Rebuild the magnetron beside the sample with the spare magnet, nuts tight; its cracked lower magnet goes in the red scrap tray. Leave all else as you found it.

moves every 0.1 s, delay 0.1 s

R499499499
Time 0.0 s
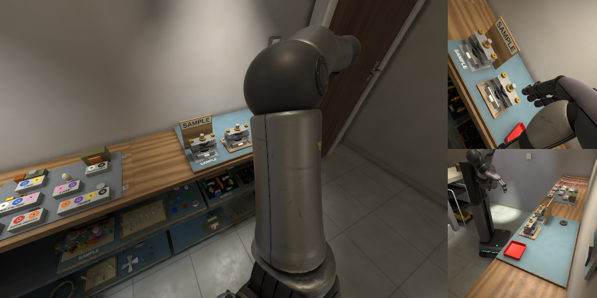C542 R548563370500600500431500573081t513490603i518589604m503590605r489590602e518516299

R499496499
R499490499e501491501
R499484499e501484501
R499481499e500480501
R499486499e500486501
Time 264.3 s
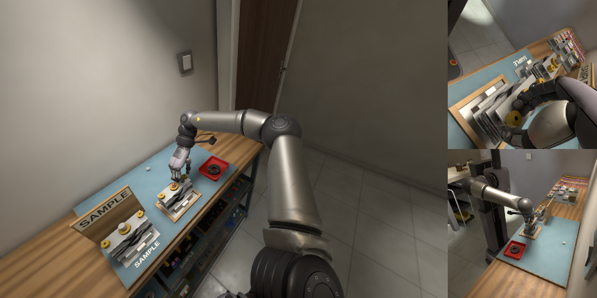C542 R466613344500600501471501404025t512521604i520558605m505558605r492534555e528555329

R500499499500431499500
R499499498500432499500
R499499498500432500500
R499499498500432500500e472480487
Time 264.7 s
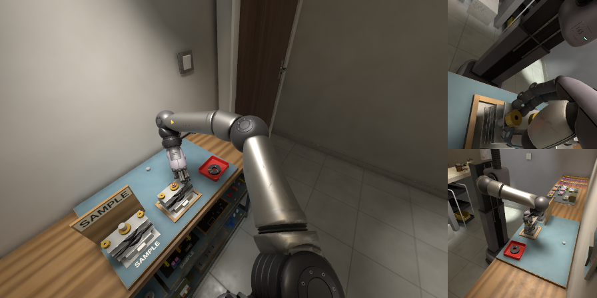C542 R466614344500600500551500414025t512521604i520558605m505558605r492534555e512555327

R500499498500431500500e478469483
R501498498500431499500
R501499498500432499500e500473488
R501499499500432500500
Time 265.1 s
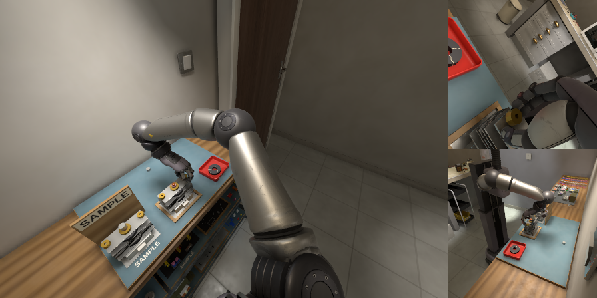C542 R465614344500600500595500470025t512521604i520558605m505558605r492534555e507547323

R500499499499432500500
R500499498499432500500
R500499498500432500500
R500499498500432500500
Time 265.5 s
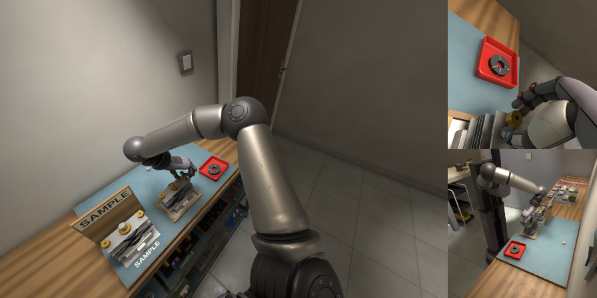C542 R466614344500600500587500549025t512521604i520558605m505558605r492534555e513540321

R501499498500432500500
R501500498500432500500
R500500498500431500500
R500499498500431500500
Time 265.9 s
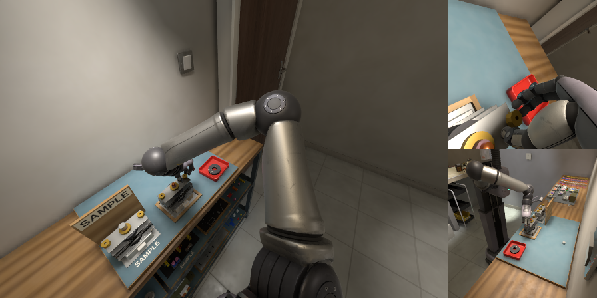C542 R466614344500600499513501599025t512521604i520558605m505558605r492534555e535540322

R500499498500434500500t500503501i500496500m500495500
R500499499500439500500
R499499499501451501500t500504500i500496500m500495500
R499499500501468501500t500505500i499496500m500499500
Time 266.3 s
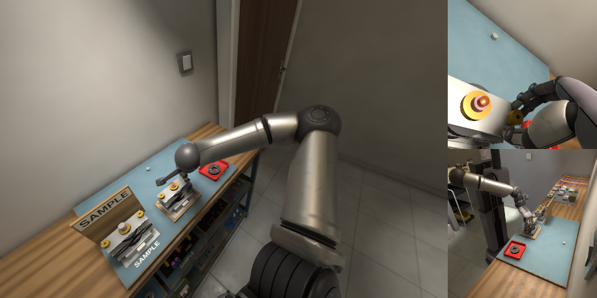C542 R466614344501600499440501580019t512523605i520555605m505555605r492534555e553548321

R499500499501493500500t501504499i499499500m500498499
R499500498500520499500t501507498i499497499m500496498r500500498e487493503
R499500498500544499500t501508497
R499499499500559500500t501506498r500500497
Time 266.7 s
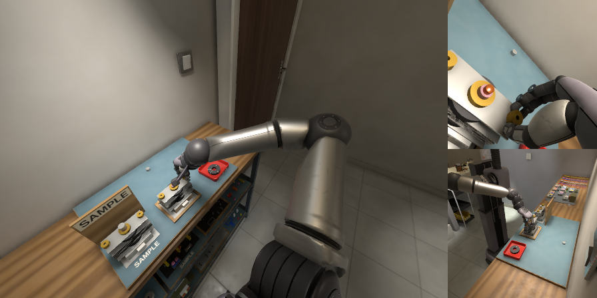C542 R466614344500600500432500573015t513527604i520554605m505554605r492534555e554549321

R499499500501566500500t501506498i499496499m500495498
R499499500501568500500t501505498r500500498
R499499499501568500500t501507498r500500498
R499499499501568500500t501509497r500500498
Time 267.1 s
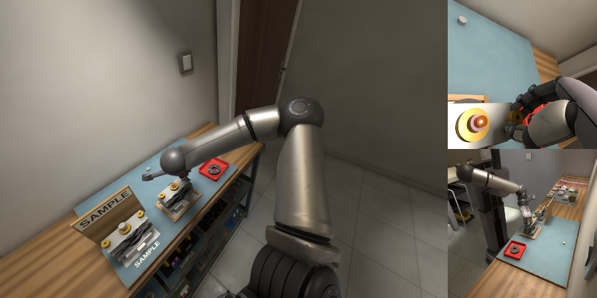C542 R466614344500600499510501600013t512527603i519553605m505552605r492534552e531539322

R499498499501569499500t501510497i500496498m500496498r500500498
R499498499501569499500t501511497i500495498m500494498r500500498
R499498499501568499500r500500498
R500498499501568500500r500501498
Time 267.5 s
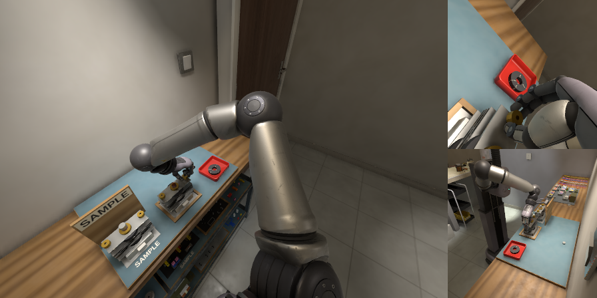C542 R466614344500600499573500568012t512527603i520552604m505552604r492534550e517539321

R500499499501568500500t502511497i499495499
R500499499501568500500e481514501
R500499499500568500500
R500498499500568500500r500501499
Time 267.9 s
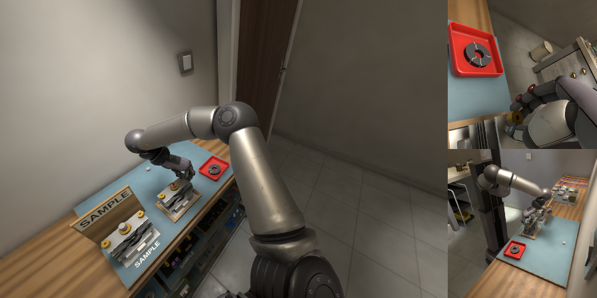C542 R466614344500600500600500492012t512528604i520552605m505552605r492535548e507544322

R500498499500568500500
R500499498500568500500
R500499498501568500500e531509512
R500499498500568500500e546513514
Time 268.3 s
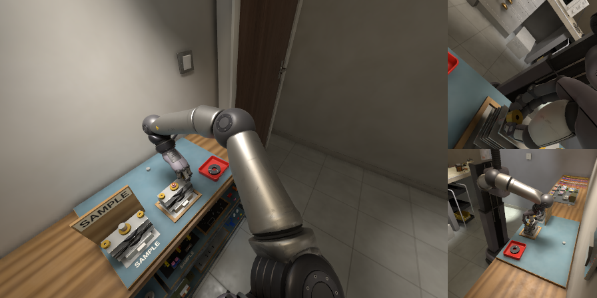C542 R466614344500600500562500422012t512528604i520552605m505552605r492536547e508549324

R500499498500568500500e559519514
R501498498500569500500
R501498498500569500500e565509502
R500498498500569500500
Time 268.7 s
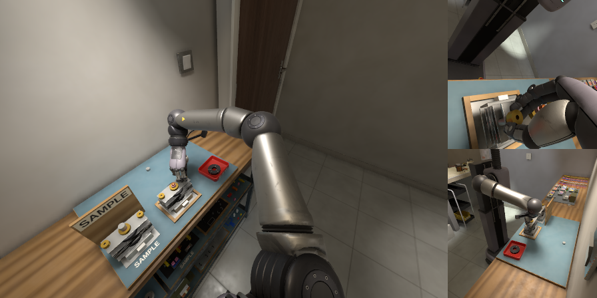C542 R466614344500600501485501401012t512528604i520552605m505552605r492536547e526553328

R500498498499569500500
R500499498500569500500
R499499498500566501500
R499499497500561501500e530478480
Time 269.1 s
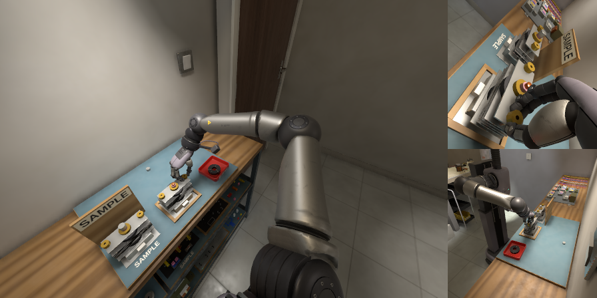C542 R466614344501600501417502444012t512528604i520552605m505552605r492536547e546553325

R499498498499549502500t501506498i499497499m500497499
R499498498499532501500t501500500i500501500m500500501
R499498499500517500500t501499500i500502500m500501500
Rt501498500i500503500m500503500
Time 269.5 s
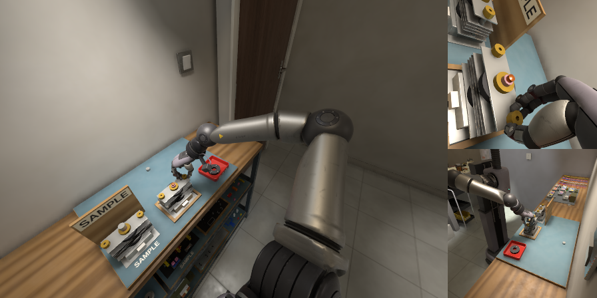C542 R466614344500600500400500503013t511527604i520552605m505553605r492536547e554546319

Rt501497500i500504500m500504499
hold
R500500499500500500500t500498500
Rt500498500i500502500r500499504
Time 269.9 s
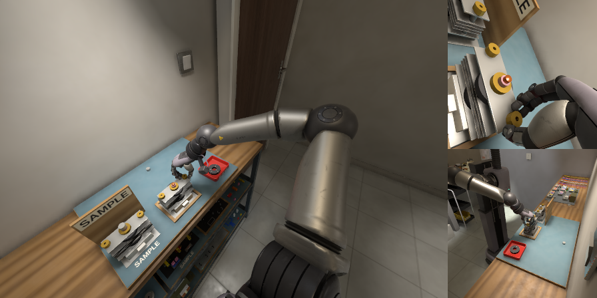C542 R466614344500600500400500509020t512524604i520556605m505556605r492536547e553543318

R499500499500490500500t500498500m500501500r500498505
R499499499500473500500r500498506
R499500500500455500500t501498500r500499505
R500500501500441500500
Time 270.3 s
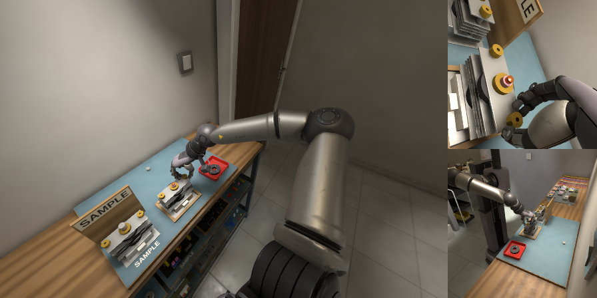C542 R466614344501600500400501491024t512522604i520558605m505558605r492534552e553550322

R499499500500434500500
R498499499499431501500
R498499498499431501500r500500501
R499499499499431501500
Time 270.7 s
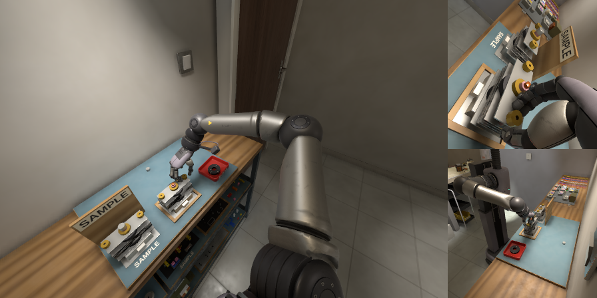C542 R466614344501600501428501431025t513520604i520558605m505558605r492534555e542553326

R499499499500431500500
R499499498500431500500
R499499498500432500500
R499499498500432500500
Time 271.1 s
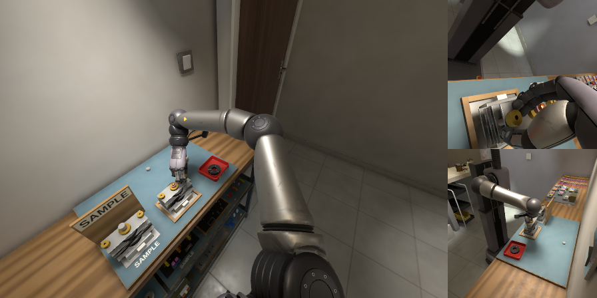C542 R466614344500600500513500401025t513521604i520558605m505558605r492534556e518555328

R500499498500432499500
R500499498500431499500e472483488
R499498498500431499500e478470483
R500498498500432500500e486464482
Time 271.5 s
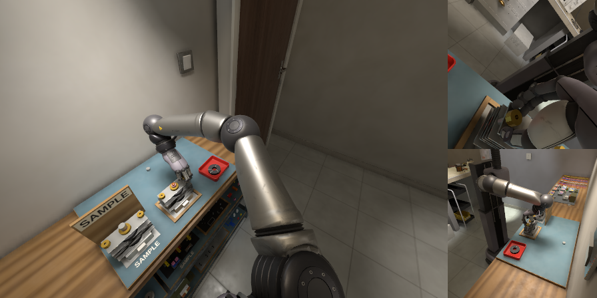C542 R465614344500600500581500442025t513521604i520558605m505558605r492534556e508550325

R501498498500432500500
R501499499499432500500
R501499499499432500500
R500499498500432500500
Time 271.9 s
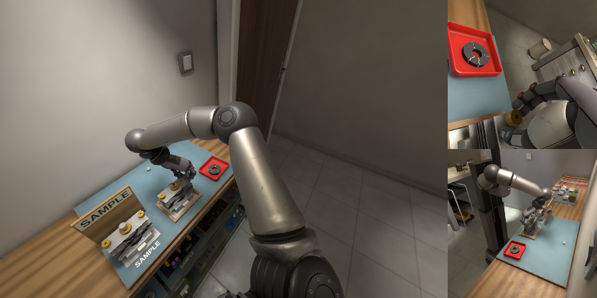C542 R466614344500600500599500510025t513521604i520558605m505558605r492534556e508543322

R500499498500432500500
R500499498500432500500
R500499498500432500500
R500499498500432500500
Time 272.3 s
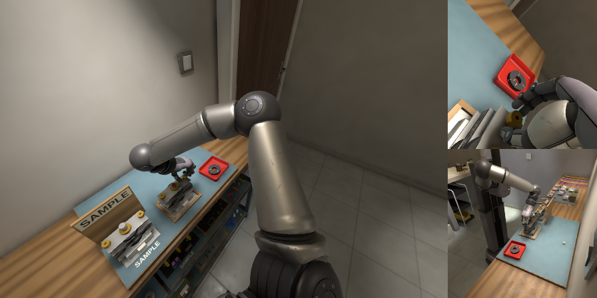C542 R466614344500600500560500580025t513521604i520558605m505558605r492534556e520538321

R500499498500431500500
R500499498500431500500
R500499498500434500500t500507501i500494501m500496501
R500500499500439500500t500509501i500492501
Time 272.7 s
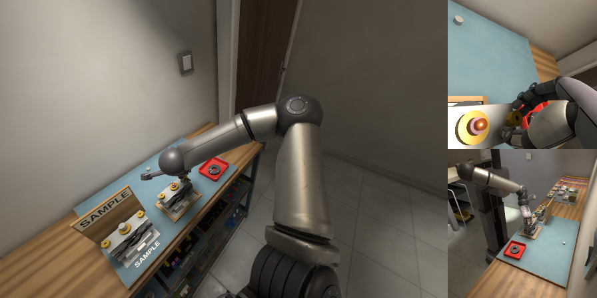C542 R466614344500600499482501598025t513521604i520558605m505558605r492534556e540540322

R500499499501451501500t500504500i500496500m500495500
R499499500501468501500t500505500i500497500m500494500
R499499499501492500500t500504499i499496499m500497499
R499500499500519499500t500511496i499493498m500496498r500500498e488493502
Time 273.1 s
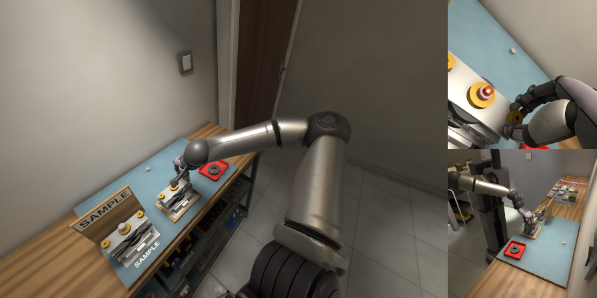C542 R466614344500600500428500570015t513526605i520553606m505554606r492534556e555549320

R499500498500541499500t500513495i499493497m500496497
R499499499500555500500i499493498r500500497
R499499499501561500500t502512496m500494497
R499499500501564500500t503512496i498493498m499493497r500500498
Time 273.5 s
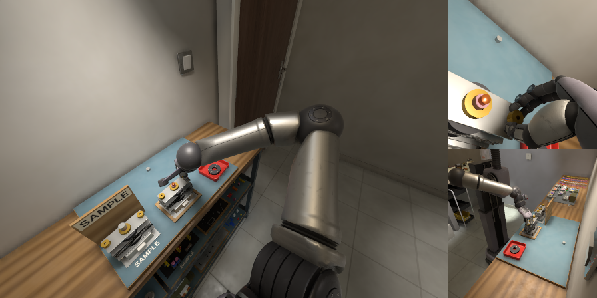C542 R466614344501600499457501590012t512529604i521551605m506554605r492534554e547544321

R499499500501565500500t503513495i498492497r500500498
R499499499501565500500t503515495i498491497m499492497r500500498
R500499499501565500500t503516494r500500498
R500498499501564499500r500500498
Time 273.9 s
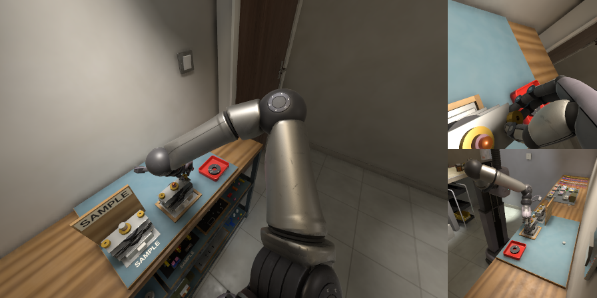C542 R466614344500600499532501595011t512528604i520551605m505552605r492534551e527537321

R500498499501564499500m500494498r500500498
R500498499501564500500
R500498498501562500500
R500498498500557500500r500501499
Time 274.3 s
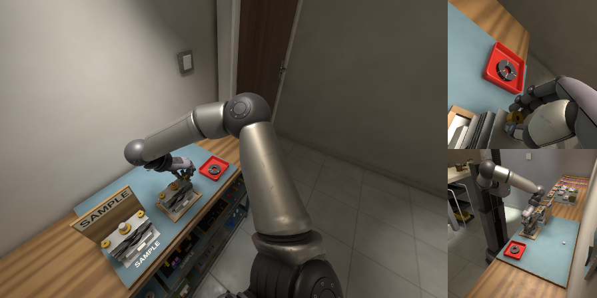C542 R466614344500600500590500544011t512528604i521551605m505552605r492534549e512539320

R500498498500546500500
R500498498500530500500
R500498498500515500500
Rt504516495m500493497r500501499
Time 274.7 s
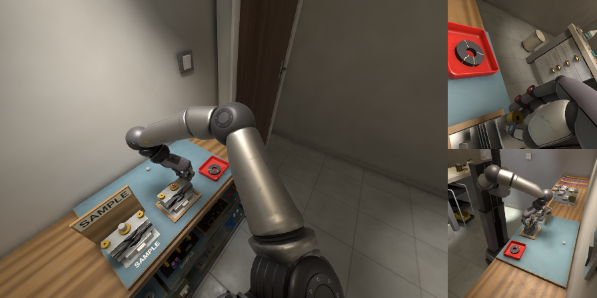C542 R466614344501600500599499485011t512528604i521551605m505553605r492535548e506544321

hold
hold
R500498498501514500500
R500498498501529500500
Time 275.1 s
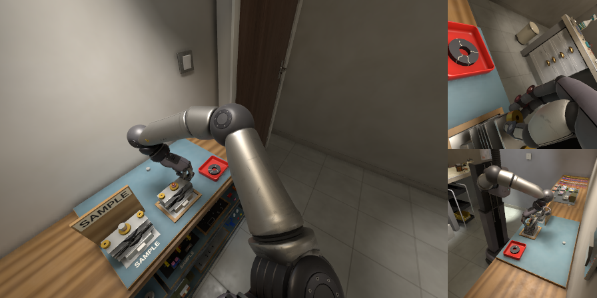C542 R465614344500600500598499482011t513528604i521551606m505552605r492535547e506545321

R500499498500540500500
R500499498500543500500
R500498498500544500500
R500498498500541500500
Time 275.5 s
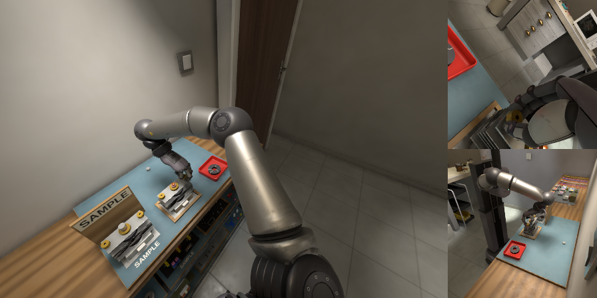C542 R465614344500600500580500440011t513528604i521551606m505552605r492535547e506548323

R500498498500529500500
hold
hold
hold
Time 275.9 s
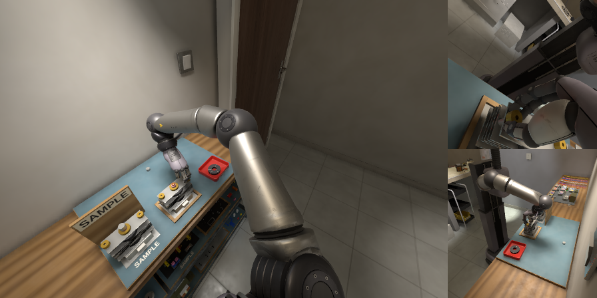C542 R465614344500600500558499418011t513528604i521551606m505552605r492535547e508549324

hold
R500499498501517500500
R500499498501535500500
R500499498501549500500t501516494i497490496m500495498r500501500e535508510
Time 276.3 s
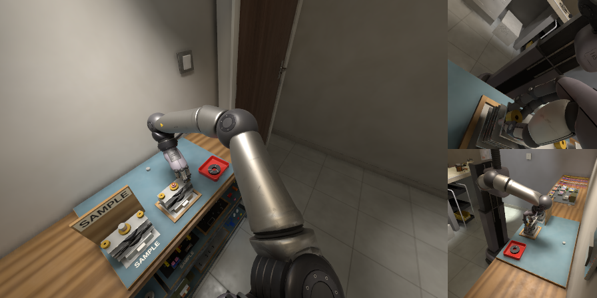C542 R466614344501600500553500415011t513528604i521551606m505552605r492535547e509549324

R500499498500553500500e546513511
R500498498500554500500e551515510
R499498498500554500500
R499498498500554500500
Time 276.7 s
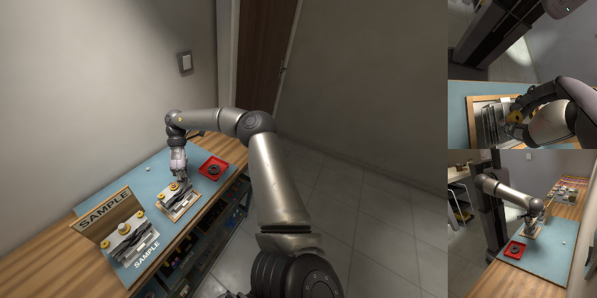C542 R466614344501600500488501401011t512528604i520551605m505552605r492536547e526553328

R499498498500554501500
R499498498500554501500e547493491
R499498498500554501500
R499499498500554500500
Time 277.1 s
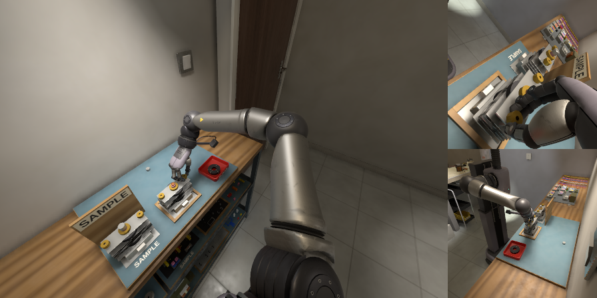C542 R466614344501600500436501423011t511528604i520551605m505552605r492536547e539552327

R499499498500554500500t505514495i499493497m500495498
R498499498500554500500t505512496i499494498m500496498
R498498498500551501500
R499498499500536501500m500496499
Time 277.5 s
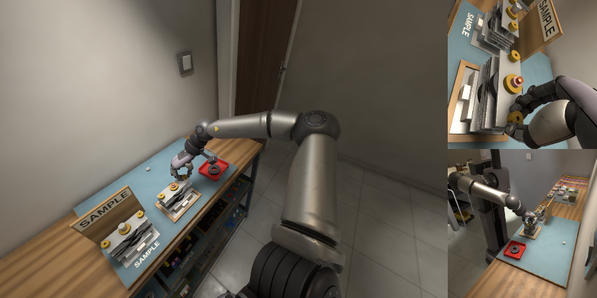C542 R466614344501600500401501485012t511527604i520550605m505552605r492536547e552544320

R499498499t505514495i499494498
Rt505516495i499493498m500494498
Rt506517494i499492497m500493497
hold
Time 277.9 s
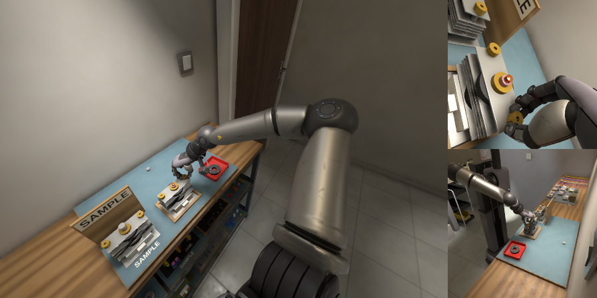C542 R466614344500600500400500509012t511528604i520550605m505553605r492536547e551540317

Rt504513496i498494498m500495498
R499498499t501504499i499498500m500498500
R499496499t500499500i500501500m500501500
R499490499t500498500i500502500m500502500
R499483499500498500500t500497500i500504500m500504500
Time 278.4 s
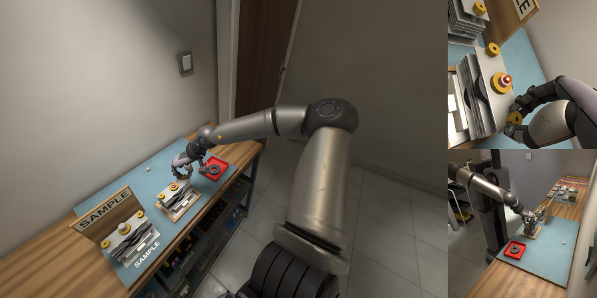C542 R466613344500600500400500508015t511525605i520552605m506554605r492536547e551539317

R498479497500484500500t500497500i500505500m500505500
R497478496500468500500t501494500i500507500m500505500r500498504
R497480495500454500500r500499504
R496482495500447500500r500499504
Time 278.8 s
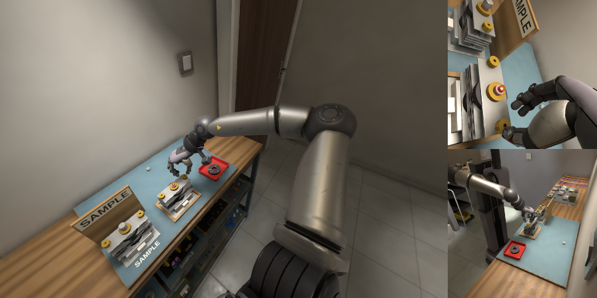C542 R465607343501600500401501486024t511522604i520557605m506559605r492535549e553543319

R495486494500443500500r500499505
R494491492499441500500t501499500e457509516
R494494492499440500500
R495496492499440500500r500500502
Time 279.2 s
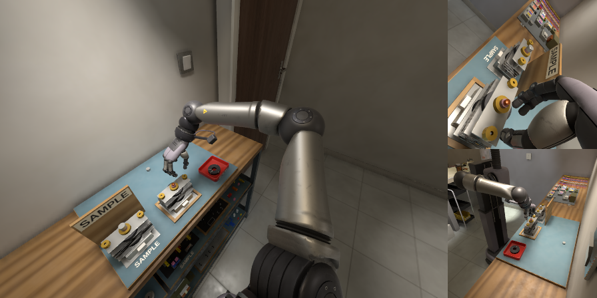C542 R464602341501600500439501421028t512519604i520559605m506560605r492534555e539549326

R495497492500440500500
R495497491500441500500
R494497491500441500500
R494497491499441500500
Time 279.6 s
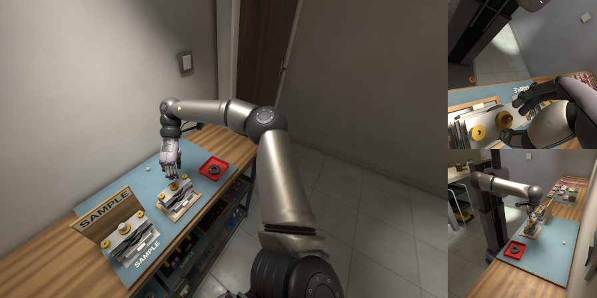C542 R462601339500600500497500400028t513519604i520559605m506560605r492534556e525549327

R494498491500441500500
R494498491500441500500
R493498490500441500500e471490488
R492498489500441500500e473479482
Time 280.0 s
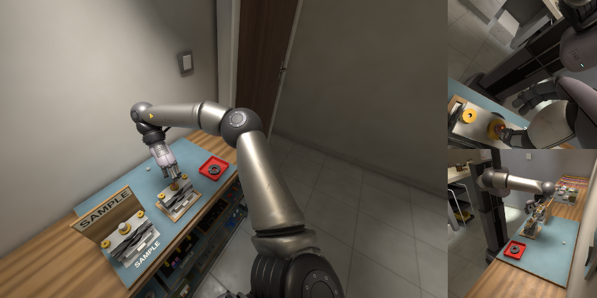C542 R460601336500600500570500428028t513519604i520559605m506560605r492534556e509548324

R492498488500442500500e476467474
R492499487500442500500e480462470
R492499486500443500500e487466472
R490501485500443500500e494474479
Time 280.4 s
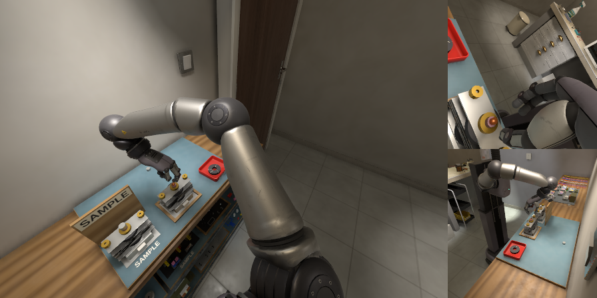C542 R457601333500600500598500482028t513519604i520559605m506560605r492534556e503540317

R487505481500445499500
R485509478500450500500
R486517480500465500500
R490522485500481500500
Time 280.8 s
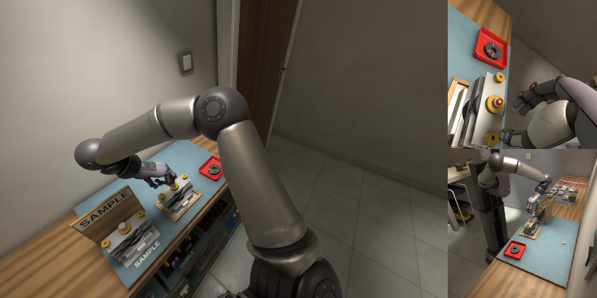C542 R452604326500600500588500548028t513519604i520559605m506560605r492534556e500532311

R495519492
hold
hold
hold
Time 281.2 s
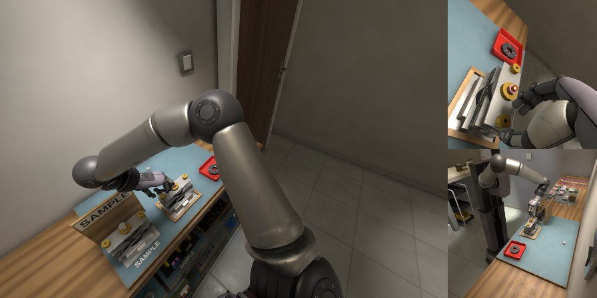C542 R451609324501600500584499554028t513519604i520559605m506560605r492534556e498533311

R500499499
R499500499
R499505499
R498510499500501501500
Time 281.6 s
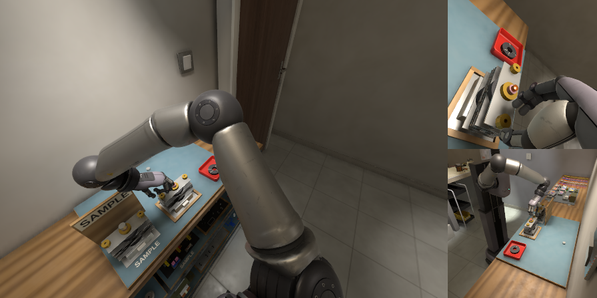C542 R451609324500600500585500553028t513519604i520559605m506560605r492534556e498534311

R499512500
R499511500t500504500i500496500m500496500
R500507500t500509500i500492500m500492500
R500504499t500505499i499498499m500497499r500500499
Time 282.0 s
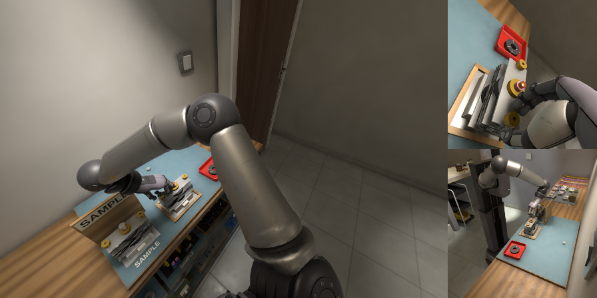C542 R450613324500600500585500553022t513522604i520556605m506557605r492534556e497536312

Rt500502500i500498500m500497500r500499500
Rt500504500i500495500
Rt500502500i500497500m500501500
Rt500504500i500495500m500501500
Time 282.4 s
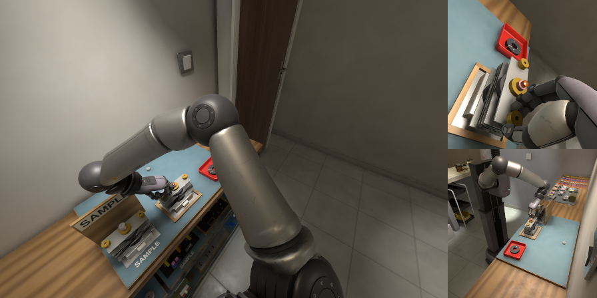C542 R450614324500600500585500553016t513526604i520553605m506554605r492533556e497536312

Rt500503499i499498499m500497499r500501500
Rt501509497i499495498m499494498r500501498
Rt501515495i498492497m499491497r500500497
R500499498t501515494r500500497
Rt501510497i499495499m500495499
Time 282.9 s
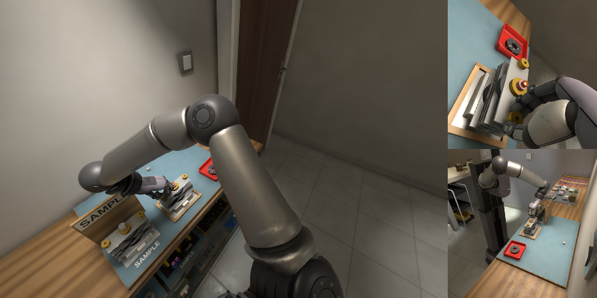C542 R450614324500600500585500553012t513528604i520551605m505553605r492534554e497536312

Rr500500498
Ri499494498r500500498
R501499498m500495498r500500498
hold
Rr500500498
R500499498500509500500t501513496i499493498m500494498
R500499498500526500500t501515495i499492498m500493497r500500498
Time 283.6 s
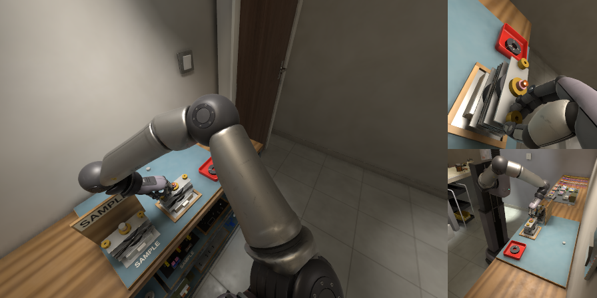C542 R451614324500600500585500552012t513528604i520552605m505553605r492534550e497536312

R500499498500542500500r500501498
R500499498500550500500m499492497
R500499498499552500500t502515495i498492497
R500499498499552500500
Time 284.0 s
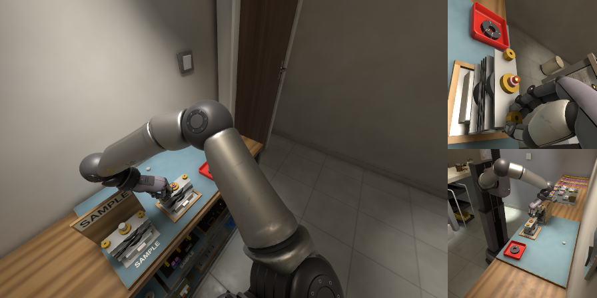C542 R451614324500600500599500515012t512528604i520551605m506553605r492535548e494539312

R500499498500543500500r500501499
R500498498500527500500
hold
R499499497500503500500
